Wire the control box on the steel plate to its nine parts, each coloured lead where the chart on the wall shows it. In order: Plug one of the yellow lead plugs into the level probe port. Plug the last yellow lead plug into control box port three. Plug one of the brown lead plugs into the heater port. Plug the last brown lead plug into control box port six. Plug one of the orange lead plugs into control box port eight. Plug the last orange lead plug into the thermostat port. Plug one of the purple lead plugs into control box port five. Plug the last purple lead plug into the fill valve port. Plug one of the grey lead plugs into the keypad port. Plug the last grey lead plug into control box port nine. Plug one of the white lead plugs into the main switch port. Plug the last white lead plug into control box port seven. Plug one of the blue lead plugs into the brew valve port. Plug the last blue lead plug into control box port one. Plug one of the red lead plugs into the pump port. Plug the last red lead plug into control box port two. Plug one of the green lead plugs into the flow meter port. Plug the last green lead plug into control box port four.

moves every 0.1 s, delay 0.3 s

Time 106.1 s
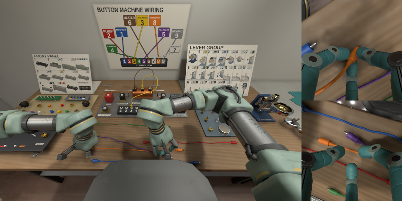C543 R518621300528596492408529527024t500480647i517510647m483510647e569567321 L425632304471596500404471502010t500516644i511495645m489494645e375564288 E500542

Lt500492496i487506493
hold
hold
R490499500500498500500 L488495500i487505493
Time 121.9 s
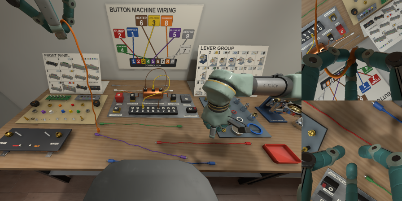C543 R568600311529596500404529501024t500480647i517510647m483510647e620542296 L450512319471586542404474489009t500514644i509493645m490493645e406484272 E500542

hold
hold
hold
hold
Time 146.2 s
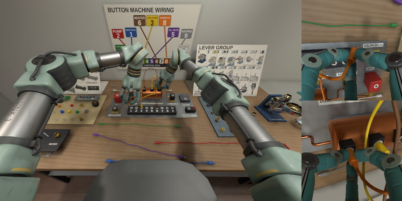C543 R518608401466592521423460549007t500488644i510507645m491506644e562560323 L473596351476596485420471448009t500513644i509493644m491493645e429540321 E500542

Rt500497501i502501500m497502500
Rt500493502i507504502m492505502
Rt500493502i507505502m491506503
Ri507504502
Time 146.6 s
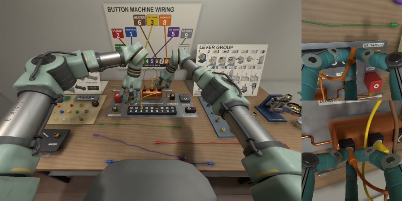C543 R517608401467592520422461549008t500487645i510506645m491505644e562559322 L473597351476596484420471448009t500513644i509493644m491493645e429539320 E500542

R500496497t500499501i503502501m497502501
R500492497i501500500
R501483497m501499500
R503471495
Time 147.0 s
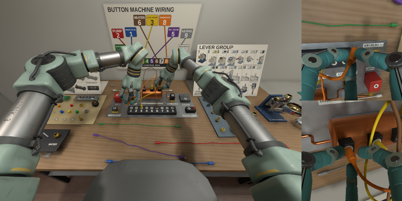C543 R517607401466592521423461549024t500480647i517510647m483510647e562559322 L473596351476596485420471448009t500513644i509493644m491493645e429539320 E500542

R515467492 L507500501501499498500
R535470487 L519502504504498495500
R554478482t500500499e553500491 L531505508507497492500
R566482478 L539507509508497491500
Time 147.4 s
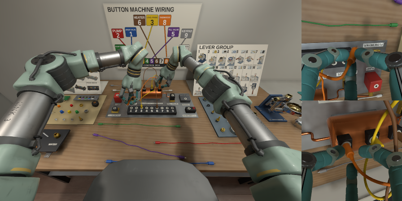C543 R518603401466592521423461549024t500480647i518510647m482510647e562556322 L473597351476596484420471448009t500513644i509493644m491493645e429539320 E500542

R565484472499498498500 L541507510509497490500
R559486463498495494500 L541507510509497489500
R549487453497492490500 L539507510509497489500
R542489445496490487500 L539507510509497489500
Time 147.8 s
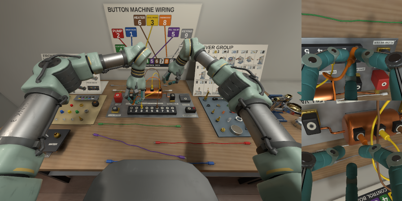C543 R532595397466592521423460549024t500480646i518510647m483510647e578554320 L481598353482598489419480445009t500513644i509493644m491493645e432543321 E500542

R538491440496488485500 L539507510509497489500
R536496438495487484500 L540507511509497489500
R535500437495487484500 L539507511509497489500
R534506438494487483500 L540507511509497489500
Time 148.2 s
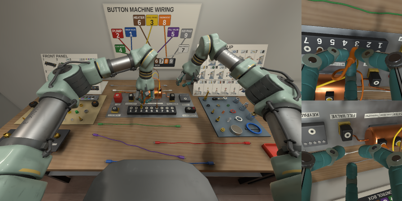C543 R549591383473595517416468545024t500480646i518510647m483510647e597552312 L494601357494600498420494441009t500513644i509493644m491493645e437549322 E500542

R534509438494486483500 L539508510509497489500
R533512438494486482500 L539509510510497489500
R532512438494486482500 L536512510510497489500
R532513438494486482500 L533516511509497489500
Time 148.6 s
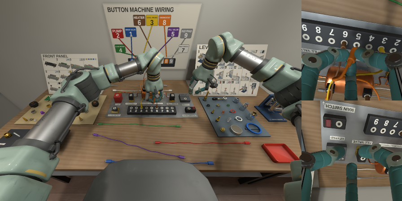C543 R562591363488599510407486533024t500480646i518510647m483510647e611548303 L508604361506600508422510438009t500513644i509493644m491493645e443555323 E500542

R532513438494486482500 L528521511508497490500
R533513438494486482500 L523528511507498491500
R530511444495488484500 L517530510507498492500
R524509454496490487500 L511526508506499494500
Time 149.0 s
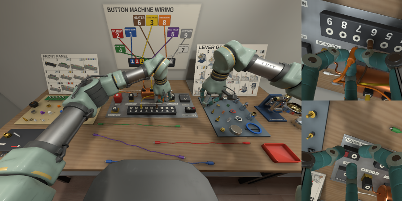C543 R574596341509599503402509516024t500480646i518510647m483510647e622544292 L522608366518596520427527437009t500513644i509493644m491493645e449565323 E500542

R515505468497494491500 L507518505504499496500
R507503482 L503509502
R502500493
hold
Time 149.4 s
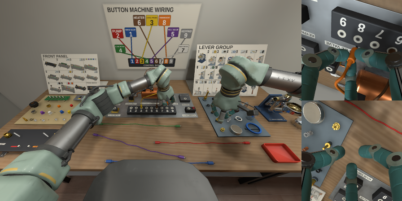C543 R584599325525597501403525504024t500480646i518510647m483510647e627543286 L528617370525593526430536438009t500513644i509493644m491493645e451573322 E500542

hold
hold
hold
hold
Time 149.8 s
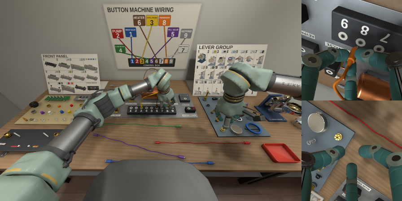C543 R586600321529596500404529501024t500480646i518510647m483510647e628543284 L529619371527592528431538438009t500513644i509493644m491493645e451575321 E500542

L498498499
R498498500 L497498499
hold
hold
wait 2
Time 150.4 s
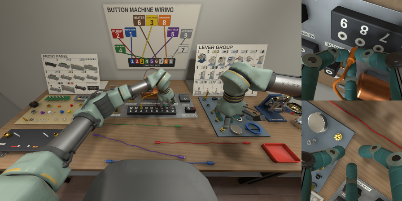C543 R586600321529596500404529501024t500480646i518510647m483510647e628543284 L528619371527592528431538438009t500513644i509493644m491493645e451575321 E500542

L499501498500500499500
L498504498
L498506498500501498500
L498506499
L499507499
L499508499
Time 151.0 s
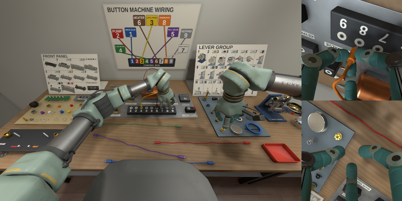C543 R586600321529596500404529501024t500480646i518510647m483510647e628542284 L528620370527592528432539438009t500513644i509493644m491493645e450576321 E500542

L499508499
L499508498
L499508499m515505492
L499508499m515505492
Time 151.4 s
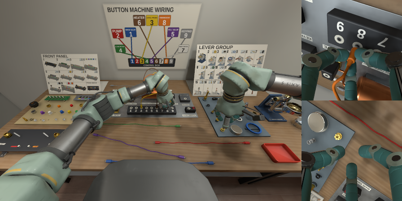C543 R586600321529596500404529501024t500480646i518510647m483510647e628542284 L528623371529592528432540439009t500513644i509493644m491493645e450578320 E500542

hold
hold
hold
L498505498501499497500t500494498i482506490m520509488
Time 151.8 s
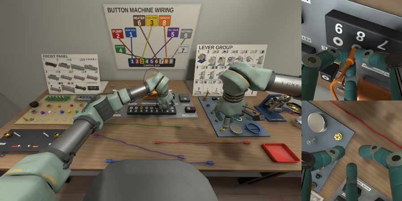C543 R586600321529596500404529501024t500480646i518510647m483510647e628543285 L528624371529592528432540439009t500512644i509492644m491492645e450579321 E500542

L496506498501499495500t500488494i475511483m527513481
L496508498501500495500t500487493i474512481m527514479
L497510498500500497500m527514479
L498511498i474512481
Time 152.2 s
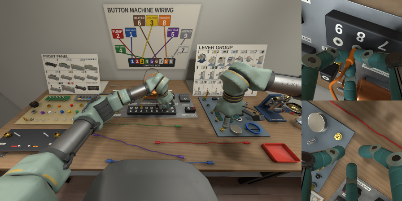C543 R586600322529596500404529501024t500480646i518510647m483510647e628543285 L528624371530591529432541439009t500512643i509491644m491491645e450579320 E500542

L499512499m526513481
Lt500489494i474512482m525513482
L499508499
Lm526514480
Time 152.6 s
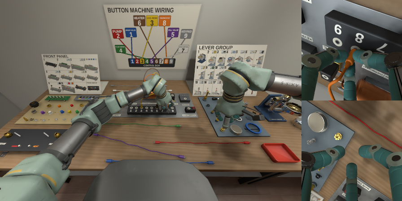C543 R586600322529596500404529501024t500480646i518510647m483510647e628543285 L528625371534589530434545440008t500510643i509491644m491491645e447582320 E500542

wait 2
L498504499m525513481
L499500499
L499498499
L499496500t500492496i479509487m521511486
Lt500497498i492503496m508504496
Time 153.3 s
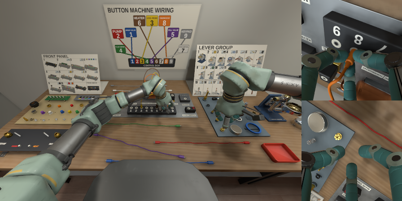C543 R586600322529596500404529501024t500480646i518510647m483510647e628543285 L528626371534589530434545440008t500510643i509491644m491491644e447583320 E500542

Lt500500499i500499500m500499500
L499497499t500501499i501498500m499498500
hold
hold
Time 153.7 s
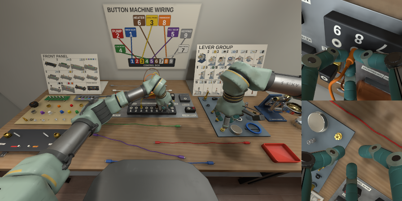C543 R586600321529596500404529501024t500480646i518510647m483510647e628542284 L528625370533590529434544439009t500512643i509492644m491492645e447582319 E500542

L499497499
L499493499i499500499
R498499498 L498487498t500499500
R491502495 L497476497
R482505492500501500500 L494467495500501500500
R475508489500502500500 L489466490499506505500i501500500m498499500
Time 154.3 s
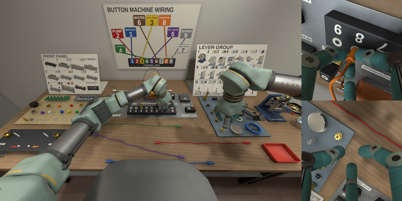C543 R586600321529596500404529501024t500480646i518510647m483510647e628542284 L528625370533590529434544439013t500514643i511490645m490490645e447582319 E500542

R473509488 L483470485498512510500t500503502i504500502m495500501
R473509488500502500500 L479475481497517514500t500505503i505500502m494500501
R473509488500502500500 L476478479496519515500t500506503i505500502
R473509488500503500500 L470481477495519515500m497500501
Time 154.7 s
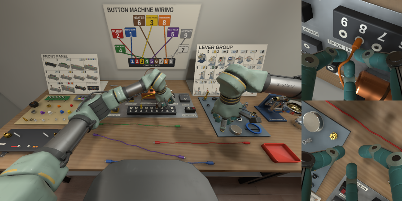C543 R582602320529596500404529501024t500480646i518510647m483510647e626543287 L526616369533590529433543440012t500513643i511490644m490490645e445577321 E500542

R473509488500503500500 L461484476495518515500i502500501
R472509488500503500500 L450488474496517514500t500501501
R472509488 L441493473496515514500
R472509488500502500500 L435496472497515513500t500501500
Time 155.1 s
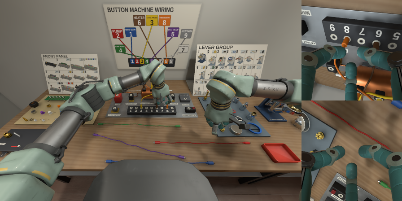C543 R573605316529596499404529504024t500480646i518510647m483510647e622546293 L519609363523595520416530454021t500518646i516490646m484490646e442565323 E500542

R473509488500502500500 L433498472497514512500
R473509488500503500500 L433498472497514512500
R473509488 L433499471496514512500
R473509488500503501500 L433499471496514512500
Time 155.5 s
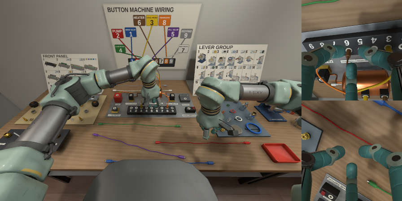C543 R564609312529596498405529507024t500480646i518510647m483510647e614551301 L499606353509599512405512471023t500520647i517490647m483490646e426556321 E500542

R473509487 L433499472496514512500
R473509488500503500500 L434499472496514512500
R473509488500502500500 L434499472496514513500
R473509488500503500500 L434498472497514513500
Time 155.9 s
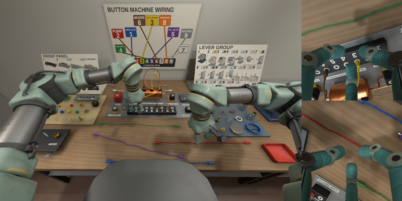C543 R555612308529596497405529510024t500480646i518510647m483510647e607555307 L477606345498600509401499487024t500520646i517490647m483490646e410551316 E500542

R474509488 L433499471497514512500
R474509488500503500500 L434499472497515512500
R474509488 L436504472496514512500
R474509488500503500500 L446518476497512511500
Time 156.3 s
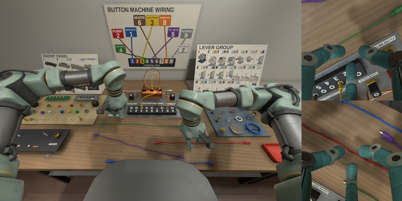C543 R548615305529596496405529512024t500480646i518510647m483510647e600559311 L458606337487599506401487501024t500520646i517490647m483490646e399547310 E500542

R475509488 L459534482498509508500
R479508490500502501500 L477541489
R484506492 L489537494
R491503495 L498524497
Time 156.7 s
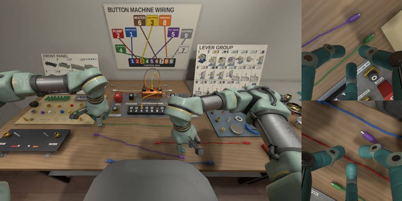C543 R539618302529596496406529515024t500480646i518510647m483510647e591564315 L437608329475597506405475517024t500520646i517490647m483490646e386543300 E500542

R496501497500501500500
hold
hold
hold
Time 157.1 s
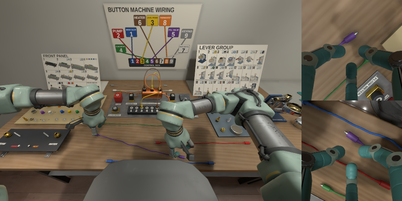C543 R533621299528596495406529516024t500480646i518510647m483510647e584568317 L430620326472596507407471522024t500520646i517490647m483490646e383550297 E500542

R501499499
hold
R503499499 L502498500
hold
R503499499
hold
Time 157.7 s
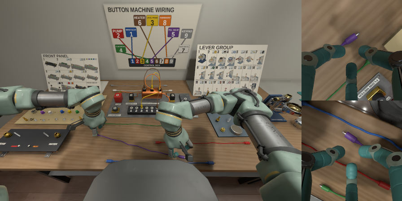C543 R533621299529596495406529517024t500480646i518510647m483510647e584568318 L430621326472596507407471521024t500520646i517490647m483490646e383551297 E500542

L501499499
hold
hold
L499507498
L498515497
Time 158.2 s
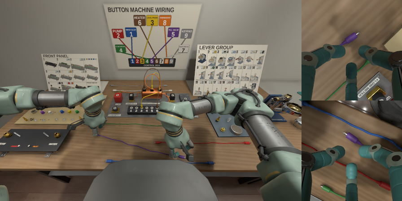C543 R533621299529596495406529517024t500480646i518510647m483510647e584568317 L431621326472596507407471521024t500520646i517490647m483490646e383551297 E500542

L496522496499499501500
L495524495
L497521497
L499518497
L500513499
